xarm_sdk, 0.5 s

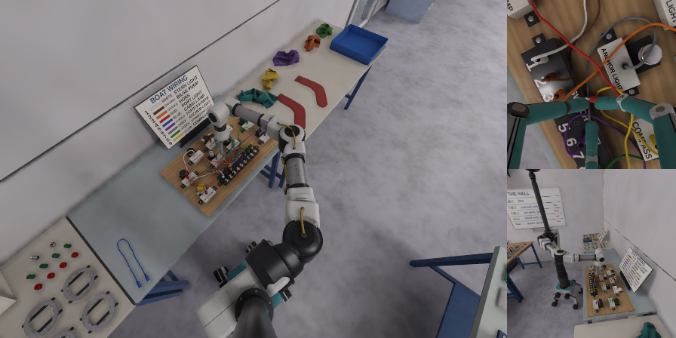R 626 -272 110, -9 8 -99, 76 -64 -12, 17, tips 0 -11 199, 10 5 199, -20 12 199. Base. Camera 34 -47 1099, 38 -27 -89, -59 -81 0
arm.set_servo_cartesian([625.7, -272.0, 109.5, -172.9, 0.0, 49.9])
arm.set_gripper_position(85)
arm.move_thumb(0.0, -10.7, 199.4)
arm.move_index(9.7, 5.4, 199.3)
arm.move_middle(-20.4, 12.1, 199.1)
base.move(0.0, 0.0, 0.0)

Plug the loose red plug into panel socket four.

arm.set_servo_cartesian([635.0, -284.5, 84.9, -174.6, -0.2, 44.9])
arm.set_gripper_position(88)
arm.move_thumb(0.0, -10.4, 199.4)
arm.move_index(9.8, 5.3, 199.2)
arm.move_middle(-20.7, 12.3, 199.1)
